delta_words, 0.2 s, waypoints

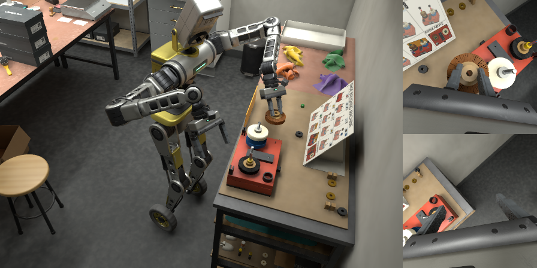R 76 879 896, 38 82 -43, -75 0 -66, 110. L 382 1004 1265, 23 81 -53, -92 0 -39, 33. Base. Camera 1232, 2 67 74, 100 -3 0

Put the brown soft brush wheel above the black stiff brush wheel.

R away 1 tipaway 0 L left 60 up 50 near 60 cw 2 close 33 B500500501
